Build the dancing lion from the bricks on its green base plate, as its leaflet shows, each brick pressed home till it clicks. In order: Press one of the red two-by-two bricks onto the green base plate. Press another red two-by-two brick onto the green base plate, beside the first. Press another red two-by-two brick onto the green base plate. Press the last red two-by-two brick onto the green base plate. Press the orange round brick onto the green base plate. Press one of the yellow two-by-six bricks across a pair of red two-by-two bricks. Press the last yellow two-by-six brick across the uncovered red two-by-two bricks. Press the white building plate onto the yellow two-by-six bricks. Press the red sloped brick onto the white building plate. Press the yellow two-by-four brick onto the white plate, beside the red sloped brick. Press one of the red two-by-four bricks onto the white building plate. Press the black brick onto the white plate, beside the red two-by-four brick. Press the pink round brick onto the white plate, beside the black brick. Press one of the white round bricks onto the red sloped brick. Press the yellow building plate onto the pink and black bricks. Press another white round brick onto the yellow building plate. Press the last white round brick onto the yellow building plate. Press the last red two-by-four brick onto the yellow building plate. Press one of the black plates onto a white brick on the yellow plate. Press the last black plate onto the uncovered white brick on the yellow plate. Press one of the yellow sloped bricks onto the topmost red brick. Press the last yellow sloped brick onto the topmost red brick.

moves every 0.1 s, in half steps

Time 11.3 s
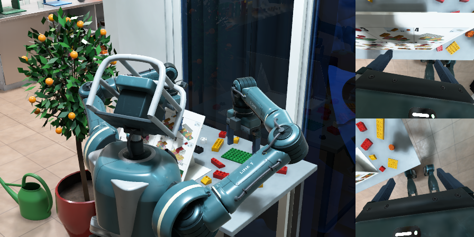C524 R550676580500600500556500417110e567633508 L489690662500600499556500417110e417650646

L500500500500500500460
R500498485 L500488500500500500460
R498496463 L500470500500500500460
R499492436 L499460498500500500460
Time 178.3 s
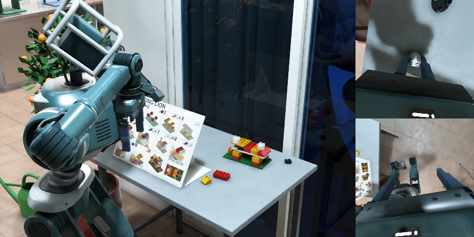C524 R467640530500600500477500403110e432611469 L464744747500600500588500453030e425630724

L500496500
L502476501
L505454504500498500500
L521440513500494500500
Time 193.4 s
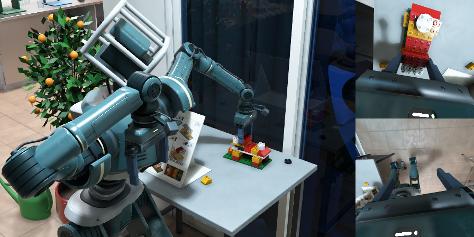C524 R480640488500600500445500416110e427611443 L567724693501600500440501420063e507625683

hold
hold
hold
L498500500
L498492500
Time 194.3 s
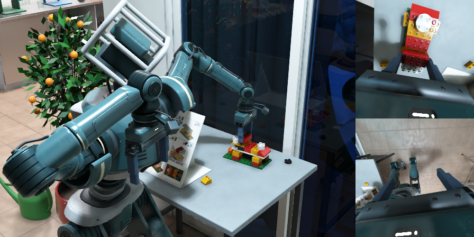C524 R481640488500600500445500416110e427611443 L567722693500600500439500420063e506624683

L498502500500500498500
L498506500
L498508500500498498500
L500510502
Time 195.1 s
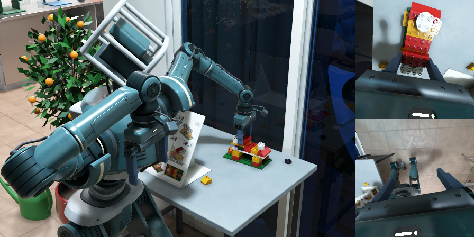C524 R480640488500600500445500416110e427611443 L567725693502600500440501420063e507625683

L500536500
L500534500
L500520500
L500508500
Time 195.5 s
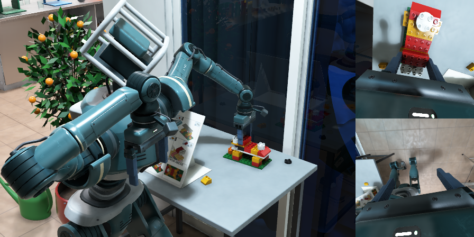C524 R480640488500600500445500416110e427611443 L567725693502600500440501420063e507625683

L500504500
hold
hold
hold
L500502500500500502513
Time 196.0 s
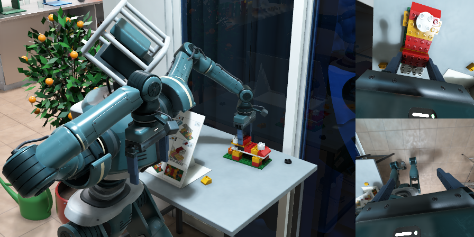C524 R480640488500600500445500416110e427611443 L567725693502600500440501420063e506625683

L500500500
hold
L500498500
L500498500
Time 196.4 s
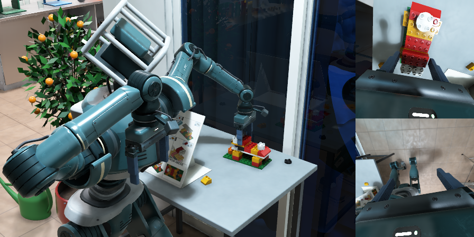C524 R481640488500600500445500416110e427611443 L567725693502600500440501420076e507625683

L500494500
L500476500500498500500
L508460498500494500500
L544458490500482500500
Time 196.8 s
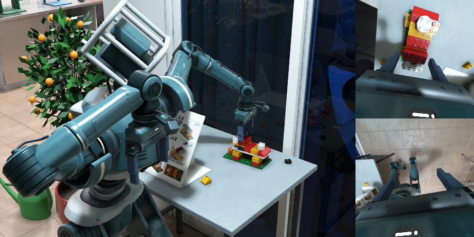C524 R480640488500600500445500416110e427611443 L568719692502600500443501418076e505623683

L581466481500470500500
L603480474500464502500
L609492472500462502500
L611502472500460500500
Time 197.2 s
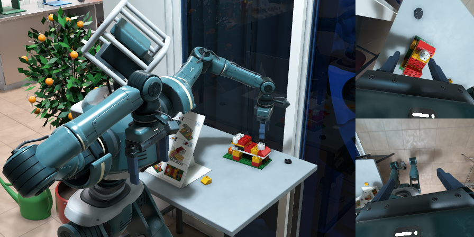C524 R481640488500600500445500416110e427611443 L590715687500600500466501406076e519629681

L611510472500460500500
L603530474500460500500
L589552477500462500500
L563568484500466500500
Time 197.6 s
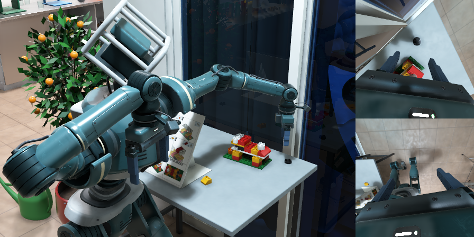C524 R481640488500600500445500416110e427611443 L610723682500600500494500400076e537644672

L540572490500472498500
L518564497502478498500
L508546500502484498500
L502524502500492500500
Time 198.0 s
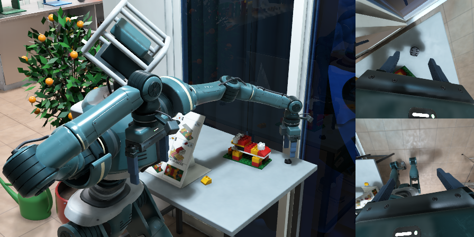C524 R481640488500600500445500416110e427611443 L613735681500600500509500400076e545654665

L500508502500498500500
hold
hold
L500500500500500500460
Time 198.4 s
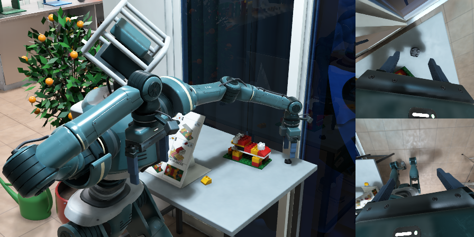C524 R481640488500600500445500416110e427611443 L613735681500600500509500400076e545654664

L502500500500500500460
L502500500500500500460
L500500498500500500464
hold
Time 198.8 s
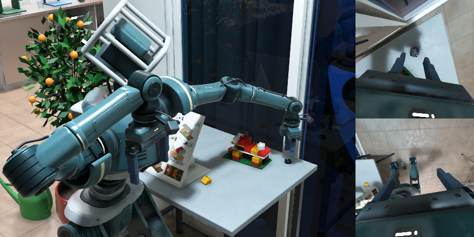C524 R481640488500600500445500416110e427611443 L613735681500600500509500400042e545654664

hold
hold
hold
L500506500
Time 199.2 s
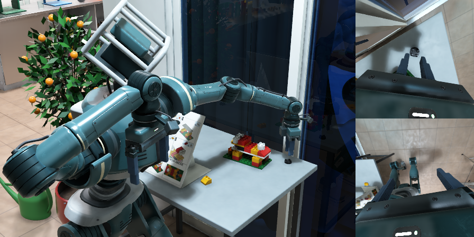C524 R481640488500600500445500416110e427611443 L613735681500600500509500400029e545654664

L500530502
L500552500500502500500
L500548500
L500528500
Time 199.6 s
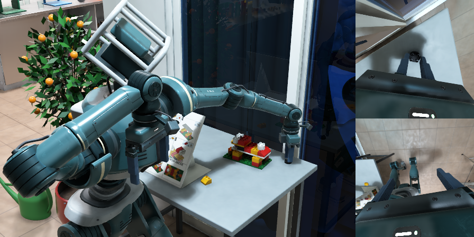C524 R481640488500600500445500416110e427611443 L613744681500600500508500400029e547659661

L500514502
L500512500
hold
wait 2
L500506500500500500471
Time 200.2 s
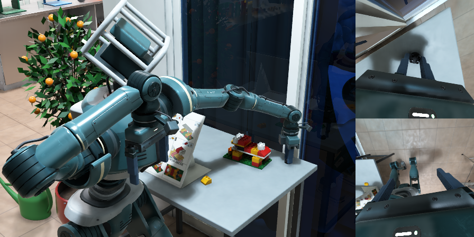C524 R480640488500600500445500416110e427611443 L613745681500600500509500400029e548661659

hold
hold
hold
L500494500500502500500
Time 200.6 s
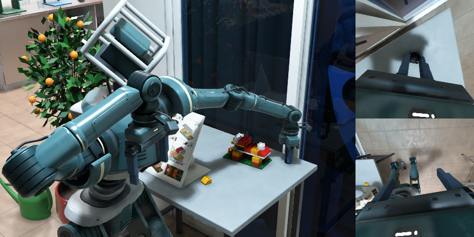C524 R480640488500600500445500416110e427611443 L613745681500600500509500400025e548661659

L500470500
L490440504500508500500
L474416507500520500500
L451414514500530500500
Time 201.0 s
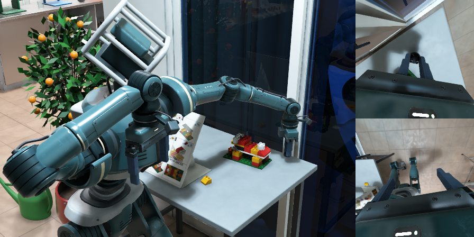C524 R481640488500600500445500416110e427611443 L611734682500600501501501400025e542652667

L427426517498534500500
L409444522498534502500e422416553
L401456524498534502500
L397464524498534500500
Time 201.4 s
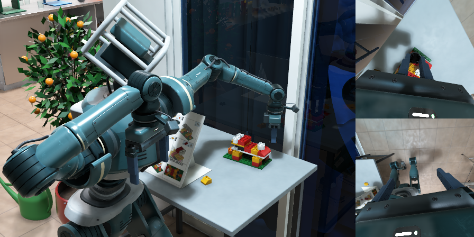C524 R481640488500600500445500416110e427611443 L594721686501600500477500403025e526634678

L395466524500534500500
L395468524500534502500
L395470524500534502500
L403478524498532502500
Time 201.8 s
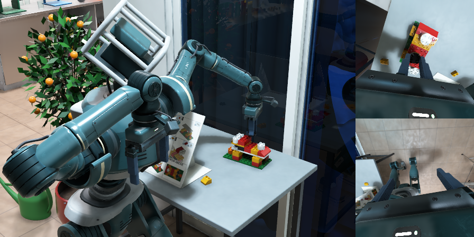C524 R481640488500600500445500416110e427611443 L572714691500600501454501411025e508621682

L413488521498528500500
L437504514500522500500
L464522509500514500500
L488526502500506502500
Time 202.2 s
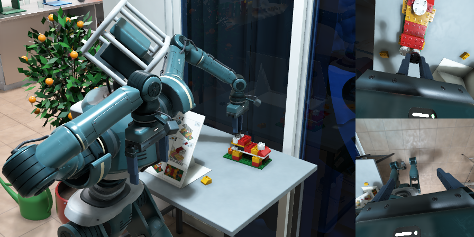C524 R480640488500600500445500416110e427611443 L558714694501600500440500420025e498617682

hold
hold
hold
L500500502
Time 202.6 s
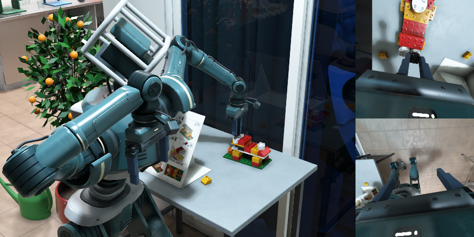C524 R481640488500600500445500416110e427611443 L558716694500600500440500420025e499617682

L500502500
L500506498
L502508498
L502510500
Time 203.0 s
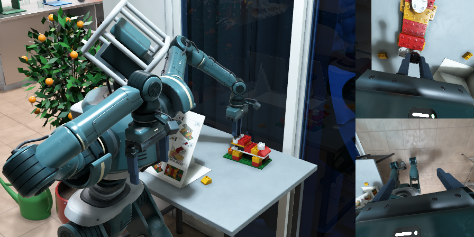C524 R481640488500600500445500416110e427611443 L558717694500600500440500420025e499618683

L500512500
L500512500
L500512500
L500518500
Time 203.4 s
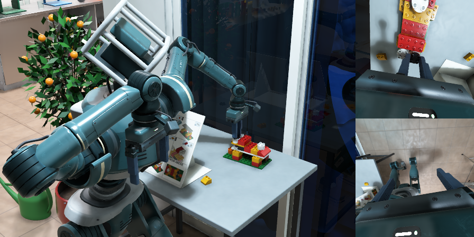C524 R480640488500600500445500416110e427611443 L558720694500600500440500420025e500619683

L500522500
L500526500
L500526500
hold
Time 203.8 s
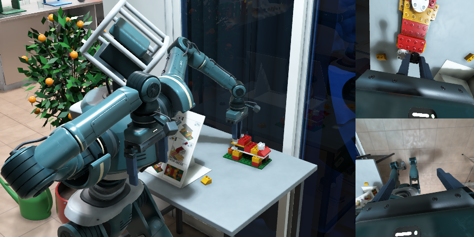C524 R480640488500600500445500416110e427611443 L558720694500600500440500420025e501620683

L500520500
L500508500
L500502500
L500500500
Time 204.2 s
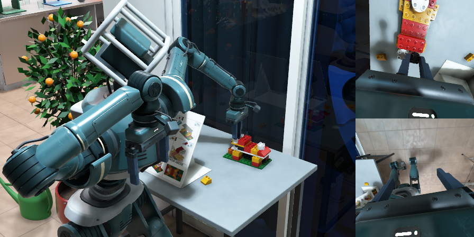C524 R481640488500600500445500416110e427611443 L558720694500600500440500420025e500619683

hold
hold
L500500500500500500513
hold
hold
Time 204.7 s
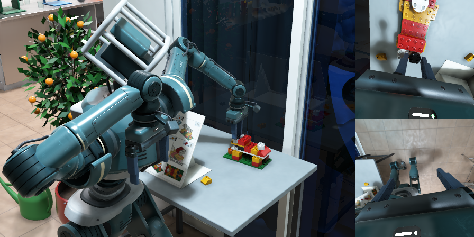C524 R481640488500600500445500416110e427611443 L558720694500600500440500420037e500619683

hold
hold
L500498500
hold
L500498500
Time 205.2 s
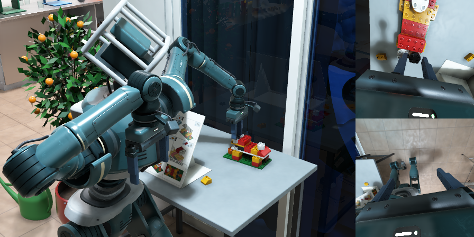C524 R481640488500600500445500416110e427611443 L558720694500600500440500420038e500619683

L500494500
L500482500
L498470500
L498466500
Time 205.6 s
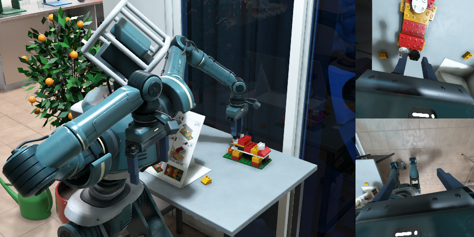C524 R481640488500600500445500416110e427611443 L558716694500600500440500420038e499617683

L500470500
L500482500
hold
L500500500
hold
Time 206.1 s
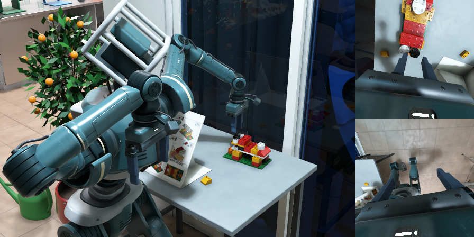C524 R481640488500600500445500416110e427611443 L558712694500600500440500420038e497616682

B499500501
B492501508
B479504522
B464506538
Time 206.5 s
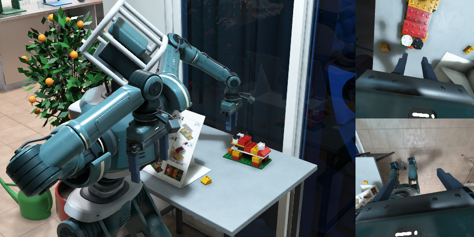C524 R480640493500600500449500414110e428611445 L549712702500600501443500418038e491616686

B452507551
B443507559
B439508563
B440508563
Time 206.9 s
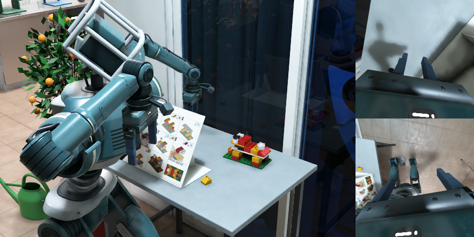C524 R474640515500600500464500407110e430611457 L506712733500600500458500409038e454616705

B445507559
B454506550
B466505536
B481503521
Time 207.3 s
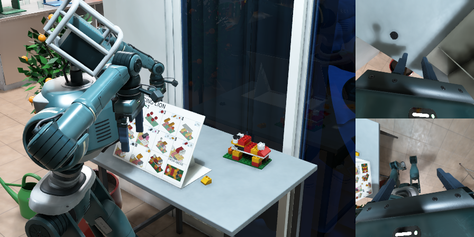C524 R466640530500600500477500403110e431611468 L470712750500600500470500404038e418616717

hold
hold
hold
hold
